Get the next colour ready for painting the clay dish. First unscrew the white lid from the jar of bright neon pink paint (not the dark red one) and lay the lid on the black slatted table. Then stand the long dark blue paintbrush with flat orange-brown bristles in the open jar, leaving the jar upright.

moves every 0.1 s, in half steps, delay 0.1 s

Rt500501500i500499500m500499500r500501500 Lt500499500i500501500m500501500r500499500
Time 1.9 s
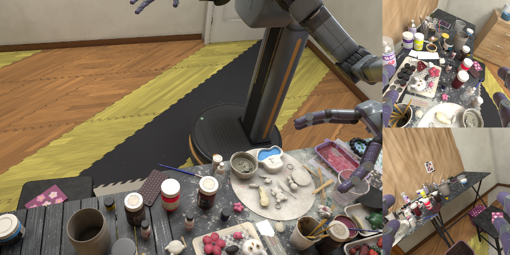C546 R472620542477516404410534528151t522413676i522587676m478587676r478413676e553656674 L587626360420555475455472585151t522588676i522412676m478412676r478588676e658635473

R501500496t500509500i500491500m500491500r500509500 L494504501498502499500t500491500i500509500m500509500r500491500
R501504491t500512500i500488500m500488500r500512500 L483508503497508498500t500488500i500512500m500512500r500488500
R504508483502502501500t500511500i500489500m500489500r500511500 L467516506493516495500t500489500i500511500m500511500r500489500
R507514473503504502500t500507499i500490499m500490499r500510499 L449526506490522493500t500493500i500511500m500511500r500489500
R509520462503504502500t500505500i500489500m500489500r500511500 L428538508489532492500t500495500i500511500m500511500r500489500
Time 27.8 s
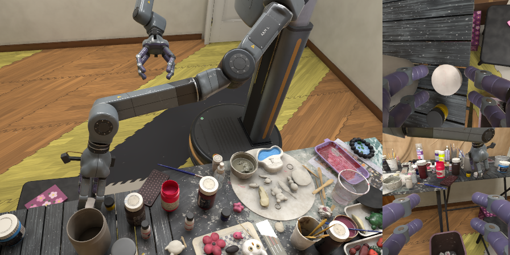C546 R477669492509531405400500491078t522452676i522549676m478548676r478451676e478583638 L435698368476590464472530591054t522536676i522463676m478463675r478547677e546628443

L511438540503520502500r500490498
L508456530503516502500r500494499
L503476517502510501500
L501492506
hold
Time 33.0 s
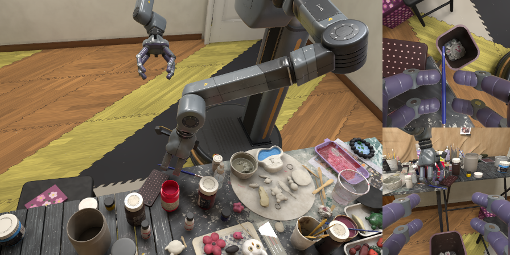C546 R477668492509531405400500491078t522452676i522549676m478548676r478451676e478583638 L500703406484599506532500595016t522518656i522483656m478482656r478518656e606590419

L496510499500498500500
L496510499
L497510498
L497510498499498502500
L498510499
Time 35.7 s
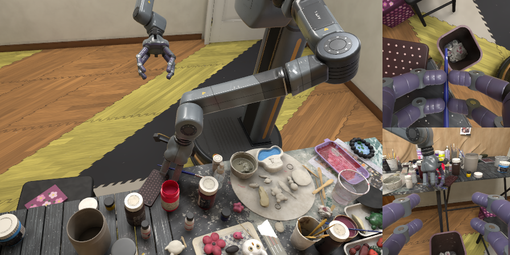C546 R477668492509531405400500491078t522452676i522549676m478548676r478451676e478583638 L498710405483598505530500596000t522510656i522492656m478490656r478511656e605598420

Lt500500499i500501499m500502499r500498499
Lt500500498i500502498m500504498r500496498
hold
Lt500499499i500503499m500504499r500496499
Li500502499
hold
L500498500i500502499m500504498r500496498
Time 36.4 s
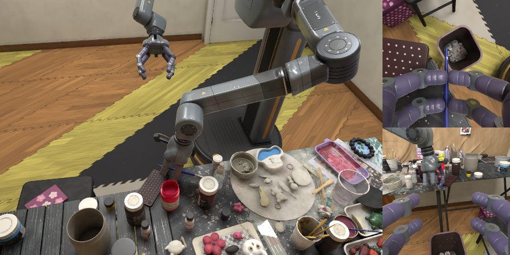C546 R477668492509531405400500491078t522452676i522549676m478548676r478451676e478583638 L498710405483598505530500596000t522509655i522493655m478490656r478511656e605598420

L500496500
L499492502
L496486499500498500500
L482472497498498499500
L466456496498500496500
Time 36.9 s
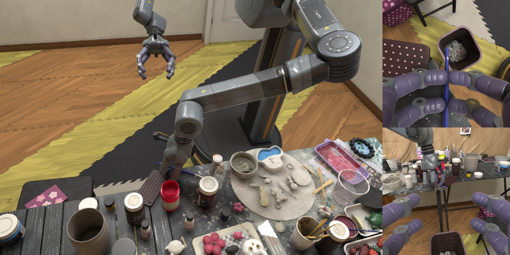C546 R477668492509531405400500491078t522452676i522549676m478548676r478451676e478583638 L497708405483598505529500596000t522509655i522493655m478490656r478510656e605597420

L446438494495500494500
L428424488493496493500
L416416480492492497500
L412420472492486504500
L419436462490476518500
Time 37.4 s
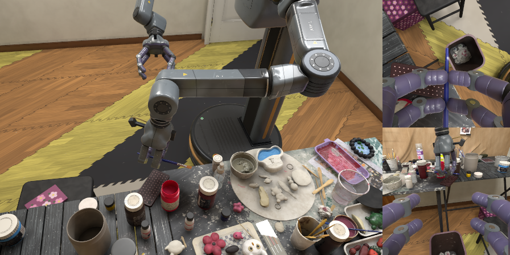C546 R477668492509531405400500491078t522452676i522549676m478548676r478451676e478583638 L479689401486599500525504597000t522509655i522493655m478490656r478510656e597612422

L427454454491468533500
L441474444494462550500
L454490436497458559500
L466486437500460563500e560462491
L474476443499464560500e561460494
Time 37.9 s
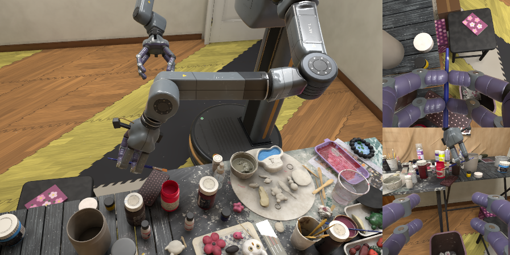C546 R477668492509531405400500491078t522452676i522549676m478548676r478451676e478583638 L461679385452587485488510599000t522509655i522493655m478490656r478510656e596616423

L486460451495470553500
L495448462491474540500e541494504
L502438470489474534500e538540519
L519438469485474528500e541580536
L536440469483472525500e541594546
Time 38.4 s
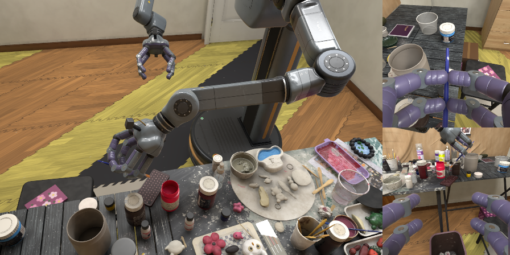C546 R477668492509531405400500491078t522452676i522549676m478548676r478451676e478583638 L458667374430563466460505592000t522509655i522493655m478490656r478510656e608613424

L550444471483470525500
L566454476482470526500
L579462478482472529500
L587474480482474529500e541600598
L586484482483476527500e534588602
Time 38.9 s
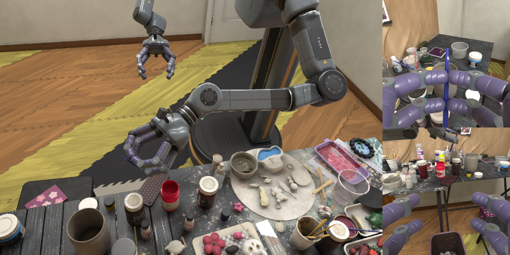C546 R477668492509531405400500491078t522452676i522549676m478548676r478451676e478583638 L476651365431536438435504576000t522509655i522493655m478490656r478510656e620639440

L570492488488482521500e518572589
L546498493492490514500e507550566
L521500498496496509500e501528537
L507500500e498512516
Le498506506
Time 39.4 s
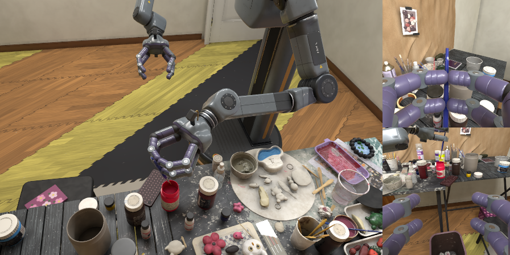C546 R477668492509531405400500491078t522452676i522549676m478548676r478451676e478583638 L489649362434522428427500568000t522509655i522493655m478490656r478510656e625654459

hold
hold
hold
L499498502
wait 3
L500506500
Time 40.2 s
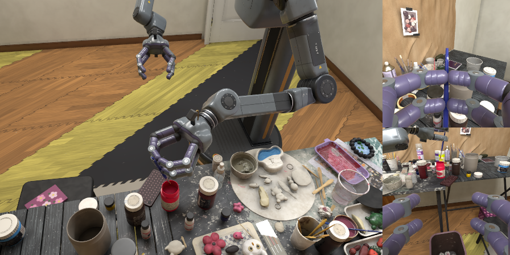C546 R477668492509531405400500491078t522452676i522549676m478548676r478451676e478583638 L489649362434522428426500568000t522509655i522493655m478490656r478510656e625655460

L502516501499498502500
L503530502e493518524
L504544505497500500500e494520530
L505552506497500500500e490528539
L507558507e487532547
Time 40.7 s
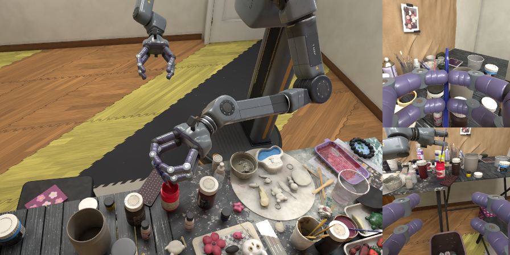C546 R477668492509531405400500491078t522452676i522549676m478548676r478451676e478583638 L490657362434521427426500567000t522509655i522493655m478490656r478510656e624658464

L506556509498500503500e484530550
L508554510
L508550510
L507540507497500500500
L505532503
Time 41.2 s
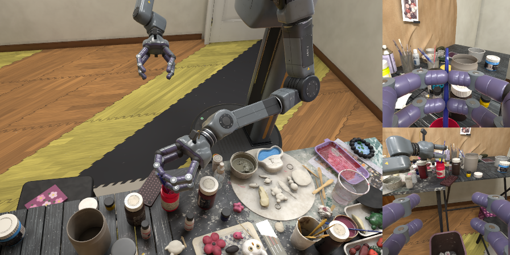C546 R477668492509531405400500491078t522452676i522549676m478548676r478451676e478583638 L492671365434519427426500567000t522509655i522493655m478490656r478510656e620666477

L502522504
L502514501
L502508501
hold
hold
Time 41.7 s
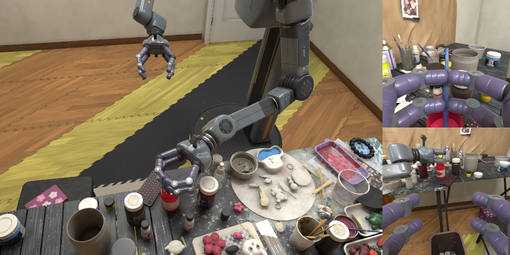C546 R477668492509531405400500491078t522452676i522549676m478548676r478451676e478583638 L492676365434518427426500567000t522509655i522493655m478490656r478510656e617669483

hold
hold
Lt500504500i500496500m500498499r500502499
Lt500514501i500484501m500487500r500513500
Lt500521501i500476501m500479500r500521500
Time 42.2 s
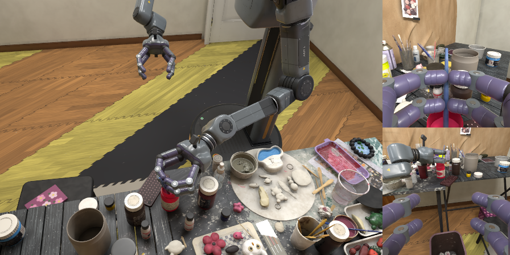C546 R477668492509531405400500491078t522452676i522549676m478548676r478451676e478583638 L492676365434518427426500567002t522512655i522491655m478489656r478511656e617669483

Lt500518502i500479501m500481501r500519501
Lm500488500r500511500
hold
hold
L502500501t500500499
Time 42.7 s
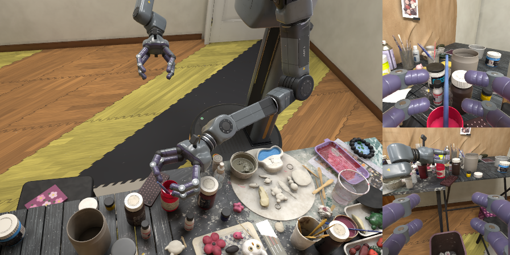C546 R477668492509531405400500491078t522452676i522549676m478548676r478451676e478583638 L492676365434518427426500567046t522533658i522468656m478467656r478532656e617669483

hold
Lt500500499
L502498501
L503498502
L509496509
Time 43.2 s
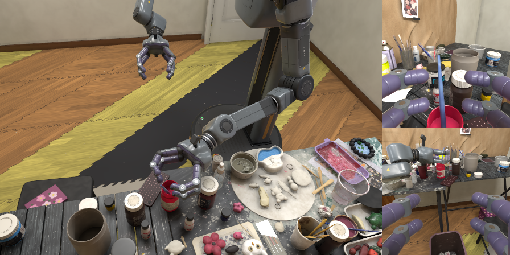C546 R477668492509531405400500491078t522452676i522549676m478548676r478451676e478583638 L493676365434518427426500567047t522533656i522467656m478467656r478532656e617669483

L514494515
L519490521e530492506
L525484527503500500500e543486501
L531474532507500493500
L535462534514500488500
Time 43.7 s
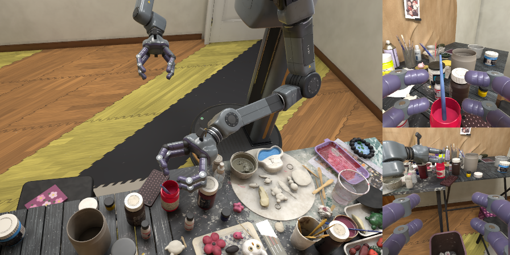C546 R477668492509531405400500491078t522452676i522549676m478548676r478451676e478583638 L498673371434520427426500567047t522533656i522467656m478467656r478532656e624667485

L535452537521498481500e584424429
L534446541526498474500e568418423
L533442543530500472500e549422427
L532444542530500472500e531430431
L525454534524500476500e516446443
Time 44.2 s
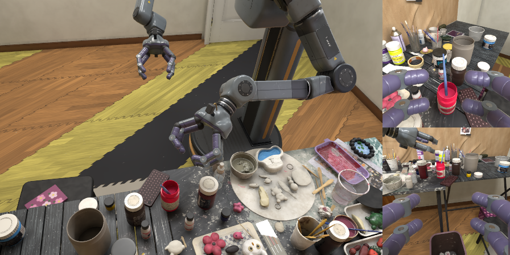C546 R477668492509531405400500491078t522452676i522549676m478548676r478451676e478583638 L508660382442547434425501567047t522533656i522467656m478467656r478532656e643648468

L518468523518500481500e503464461
L509482511511498488500e497482476
L502492504e498492486
L500498500
hold
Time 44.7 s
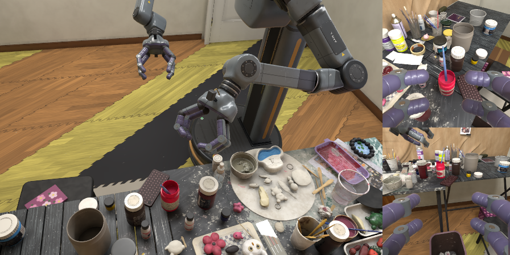C546 R477668492509531405400500491078t522452676i522549676m478548676r478451676e478583638 L512655387448560440425502566047t522533656i522467656m478467656r478532656e645640460

hold
hold
hold
hold
L501500498
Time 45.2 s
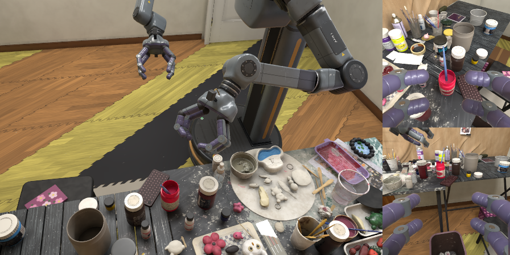C546 R477668492509531405400500491078t522452676i522549676m478548676r478451676e478583638 L512655386448561440425502566047t522533656i522467656m478467656r478532656e645640459

hold
hold
hold
hold
hold
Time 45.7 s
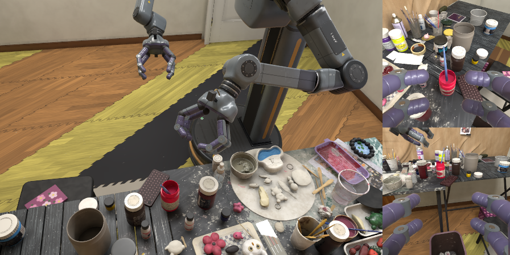C546 R477668492509531405400500491078t522452676i522549676m478548676r478451676e478583638 L512655386448561440425502566047t522533656i522467656m478467656r478532656e645640459

hold
hold
hold
hold
hold
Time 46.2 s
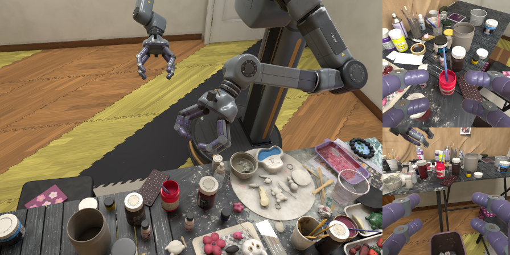C546 R477668492509531405400500491078t522452676i522549676m478548676r478451676e478583638 L512655386448561440425502566047t522533656i522467656m478467656r478532656e645640459

hold
hold
hold
hold
hold
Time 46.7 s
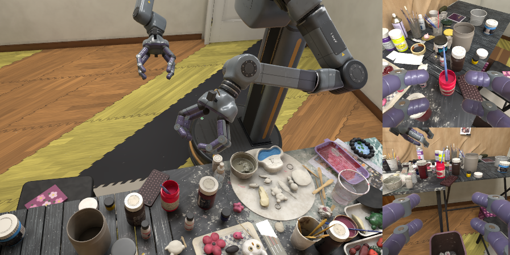C546 R477668492509531405400500491078t522452676i522549676m478548676r478451676e478583638 L512655386448561440425502566047t522533656i522467656m478467656r478532656e645640459

done
